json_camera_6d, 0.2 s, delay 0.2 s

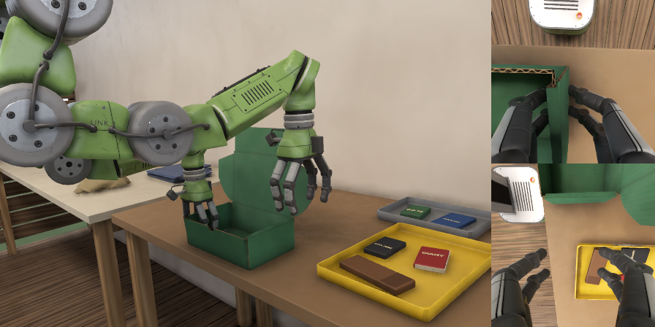R 116 76 787, 7 98 19, 74 -18 65, 78, tips 18 -47 147, 18 47 147, -18 48 146, -18 -47 147. L -125 189 1075, 9 98 17, -67 -7 74, 3, tips 18 -3 143, 18 -21 144, -18 -21 144, -18 -3 143. Base. Camera 406, -7 -98 -20
{"right": {"position": [0.116, 0.076, 0.787], "rotation": [-0.674, -0.095, 0.733, 0.735, -0.179, 0.653], "gripper": 0.078, "thumb": [0.018, -0.047, 0.147], "index": [0.018, 0.047, 0.147], "middle": [-0.018, 0.048, 0.146], "ring": [-0.018, -0.047, 0.147]}, "left": {"position": [-0.125, 0.189, 1.075], "rotation": [-0.734, 0.180, -0.655, -0.673, -0.067, 0.736], "gripper": 0.003, "thumb": [0.018, -0.003, 0.143], "index": [0.018, -0.021, 0.144], "middle": [-0.018, -0.021, 0.144], "ring": [-0.018, -0.003, 0.143]}, "base": [0.000, 0.000, 0.000]}

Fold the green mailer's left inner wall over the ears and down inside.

{"right": {"position": [0.116, 0.076, 0.788], "rotation": [-0.674, -0.096, 0.732, 0.736, -0.178, 0.654], "gripper": 0.078, "thumb": [0.018, -0.047, 0.147], "index": [0.018, 0.047, 0.147], "middle": [-0.018, 0.048, 0.146], "ring": [-0.018, -0.046, 0.147]}, "left": {"position": [-0.125, 0.188, 1.075], "rotation": [-0.734, 0.177, -0.655, -0.674, -0.069, 0.736], "gripper": 0.003, "thumb": [0.018, -0.002, 0.144], "index": [0.018, -0.022, 0.144], "middle": [-0.018, -0.022, 0.144], "ring": [-0.018, -0.002, 0.144]}, "base": [0.000, 0.000, 0.000]}
